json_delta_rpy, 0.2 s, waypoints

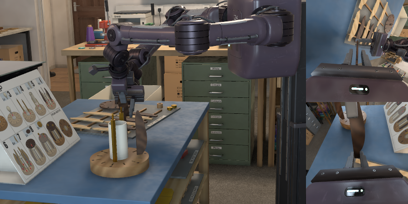R 509 -116 89, 19 78 -60, 97 -24 1, 17. L 523 -52 171, -13 -58 -80, -19 -78 59, 26. Base. Camera 668 1697 574, -14 -96 -24, -99 15 -4

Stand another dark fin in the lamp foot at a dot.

{"right": {"position": {"x": -0.2, "y": 0.0, "z": 0.2}, "rotation": {"roll": -0.1, "pitch": 0.2, "yaw": -0.9}, "grip": 0.00}, "left": {"position": {"x": -0.6, "y": -2.6, "z": -4.3}, "rotation": {"roll": -0.2, "pitch": -0.3, "yaw": 0.2}, "grip": 0.00}, "base": {"forward": -0.6, "left": 0.1, "turn_left": 0.0}}
